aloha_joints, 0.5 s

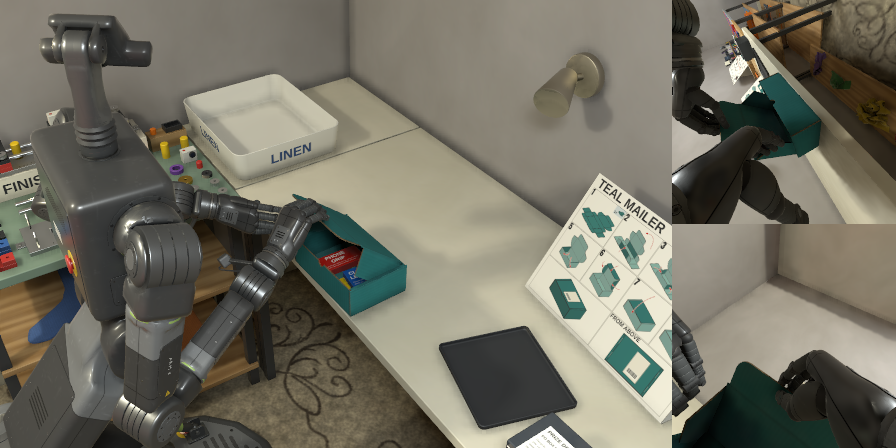R joints -15 2 -27 124 20 0 -31, 399 4 951, 88 35 -33, 27 20 94, 0, tips 17 48 122, 22 62 125, 3 57 125, -13 54 121, -28 58 110. L joints -15 40 -26 137 -12 -35 -44, 376 170 861, 91 26 -32, -24 97 9, 93, tips 15 7 124, 21 -101 125, 4 -101 125, -12 -101 122, -28 -100 104. Torso joints 286. Base. Camera -191 -1135 1894, 39 69 -60, 86 -51 -2
[-0.269, 0.694, -0.448, 2.396, -0.218, -0.614, -0.764, 0.97, 0.015, 0.007, 0.124, 0.021, -0.101, 0.125, 0.004, -0.101, 0.125, -0.012, -0.101, 0.122, -0.028, -0.100, 0.104, -0.260, 0.038, -0.479, 2.164, 0.342, 0.005, -0.536, 0.00, 0.017, 0.048, 0.122, 0.022, 0.062, 0.125, 0.003, 0.057, 0.125, -0.013, 0.054, 0.121, -0.028, 0.058, 0.110, 0.286, 0.000, 0.000, 0.000]

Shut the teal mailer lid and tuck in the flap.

[0.171, 0.643, -0.495, 2.311, 0.225, -1.180, -0.744, 0.97, 0.015, 0.007, 0.124, 0.021, -0.100, 0.125, 0.004, -0.101, 0.125, -0.012, -0.101, 0.122, -0.028, -0.101, 0.105, -0.261, 0.039, -0.481, 2.165, 0.341, 0.006, -0.536, 0.00, 0.016, 0.072, 0.109, 0.021, 0.044, 0.118, 0.004, 0.046, 0.119, -0.012, 0.052, 0.120, -0.028, 0.058, 0.110, 0.286, 0.000, 0.000, 0.000]
